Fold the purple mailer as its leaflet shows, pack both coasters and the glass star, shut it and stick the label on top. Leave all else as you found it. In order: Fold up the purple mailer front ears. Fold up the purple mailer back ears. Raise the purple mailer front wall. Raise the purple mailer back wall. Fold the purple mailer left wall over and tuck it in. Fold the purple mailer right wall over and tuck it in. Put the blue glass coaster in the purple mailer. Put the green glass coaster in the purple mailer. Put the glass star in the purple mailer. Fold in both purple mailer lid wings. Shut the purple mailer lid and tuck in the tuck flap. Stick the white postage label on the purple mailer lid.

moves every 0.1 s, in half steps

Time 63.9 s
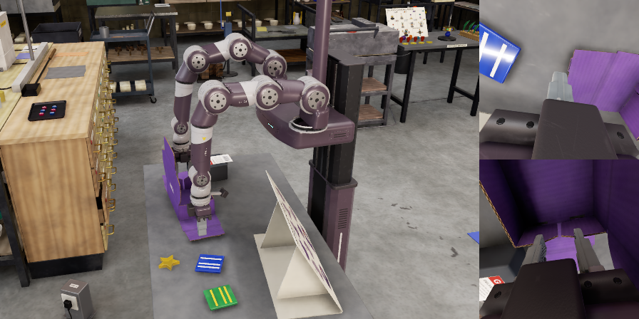C526 R438737687499600500406499467046e458614694 L466745594500600500467500594000e480618599

L500548492500496500500
hold
hold
hold
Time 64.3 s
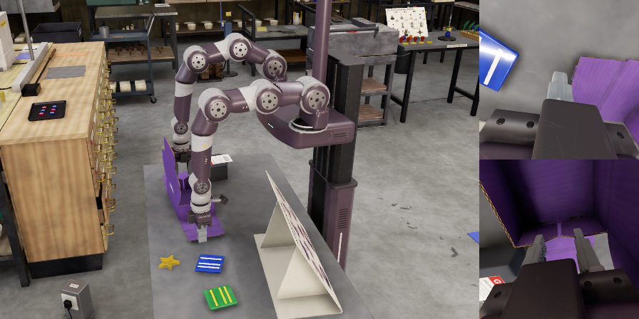C526 R438737687499600500406499467046e458614694 L466749594500600500466500594000e480624598

hold
hold
L499500501
L497500503
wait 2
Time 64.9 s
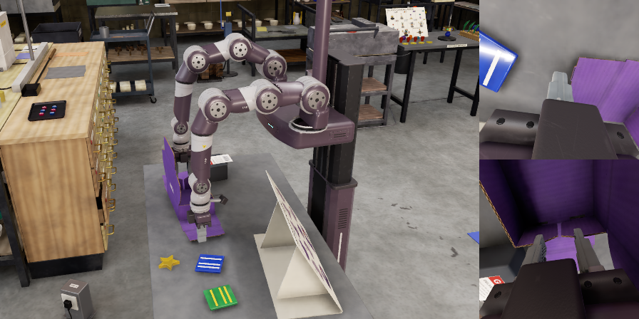C526 R438737687499600500406500467046e458614694 L465750594500600500466500594000e480625598

hold
L497512506
L491524511
L491518514
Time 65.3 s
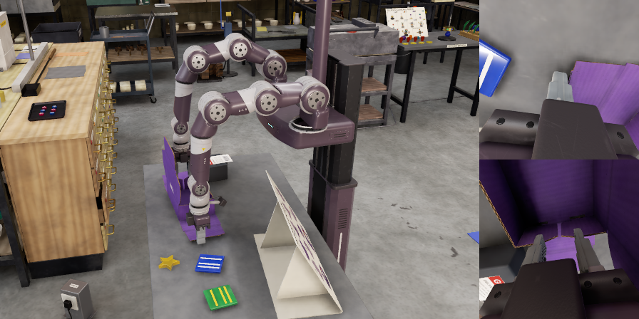C526 R438737687499600500406500467046e458614694 L464753595500600500467500594000e480627599

L494504511
L497488508
L498472507
L495452513
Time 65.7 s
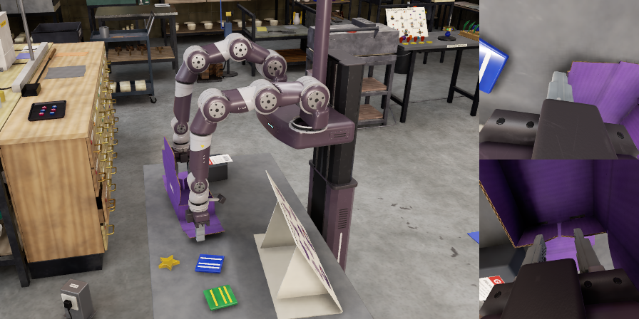C526 R438737687499600500406500467046e458614694 L464749597500600500466500594000e479626601

L492438521499500501500
L489432529498500510500
L487434533496500520500
L484436542496500522500
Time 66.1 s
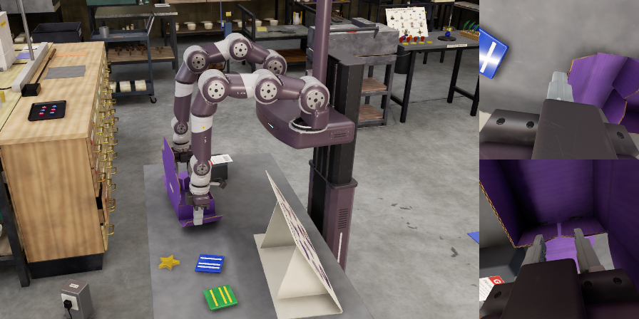C526 R438737687499600500406499467046e458614694 L461735603490599498466499594000e480612605

L484440550498500524500
L481450559500500527500
L478462564502502526500
R504514502 L476468571505502523500
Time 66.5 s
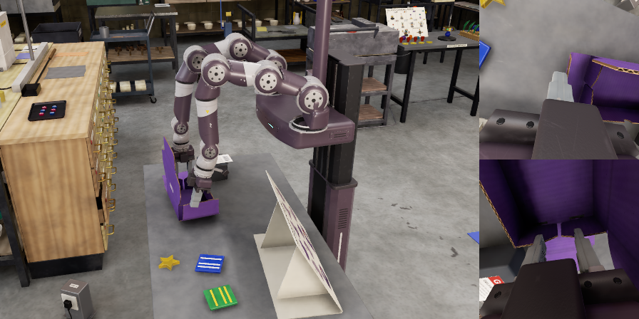C526 R438737687499600500406499467046e458614694 L457725615471596497467493594000e481602615

L474472575506502521525
L477482567508502523500
L482496554508500523540
L484512545510496520526
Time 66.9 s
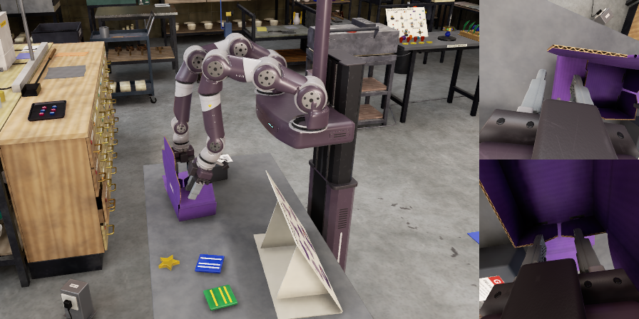C526 R438737687499600500406499467046e458614693 L453722628455590502469483593050e481601626

L487524539512494519535
L490536531511494517500
L493544522509494516500
L495546518509494513500
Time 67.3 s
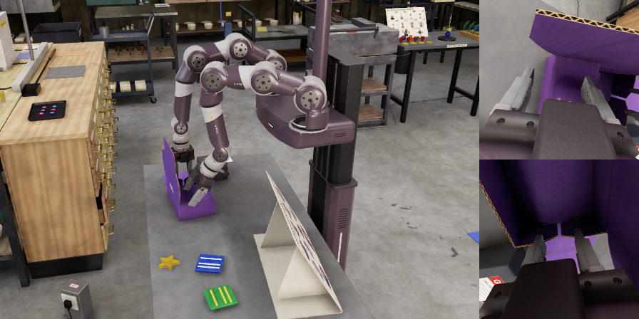C526 R438737687499600500406499467046e459614693 L450730634444583506467471590075e479612631

L495540518508496509481
L495528521504502504500
L493522522499504499488
L495528515486502497500
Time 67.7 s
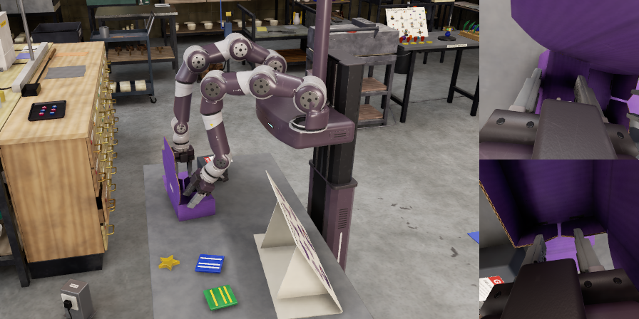C526 R438737687499600500406499467046e458614694 L449736638442581507468469590052e479621634

L497538508475500496495
L498550504471498492500
L499550501472498493496
L500540500476500495500
